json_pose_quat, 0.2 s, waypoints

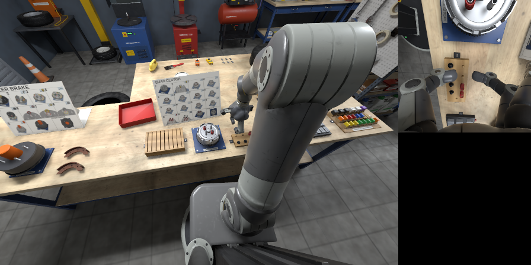R 486 -69 123, -1 0 -100, 99 13 -1, 28, tips 0 -27 158, 30 124 157, 0 25 160, -30 125 157. Camera 13 153 746, 58 -2 -82, -4 -100 0
{"arm": {"position": [0.486, -0.069, 0.123], "rotation": [0.005, -0.659, -0.752, 0.002], "gripper": 0.028, "thumb": [0.000, -0.027, 0.158], "index": [0.030, 0.124, 0.157], "middle": [0.000, 0.025, 0.160], "ring": [-0.030, 0.125, 0.157]}}

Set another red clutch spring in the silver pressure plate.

{"arm": {"position": [0.491, -0.117, 0.105], "rotation": [0.002, -0.536, -0.844, 0.000], "thumb": [0.000, -0.026, 0.158], "index": [0.030, 0.124, 0.158], "middle": [0.000, 0.024, 0.161]}}
